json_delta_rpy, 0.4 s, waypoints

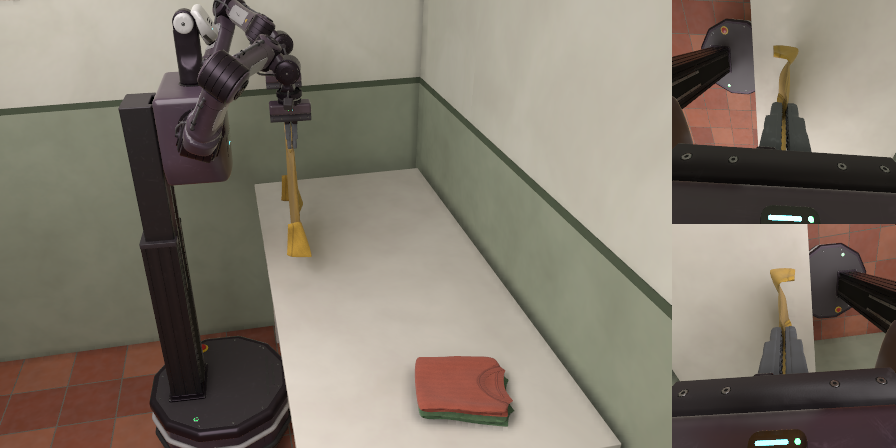R 317 -151 445, -1 0 -100, -100 0 1, 3. L 317 151 445, 0 0 -100, 100 0 0, 4. Base. Camera 243 -1749 1087, 10 86 -49, 99 -13 -2

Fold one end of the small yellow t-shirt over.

{"right": {"position": {"x": 12.0, "y": 0.2, "z": -13.3}, "rotation": {"roll": 0.0, "pitch": -0.1, "yaw": -0.1}, "grip": 0.00}, "left": {"position": {"x": 12.3, "y": 0.3, "z": -13.0}, "grip": 0.05}}
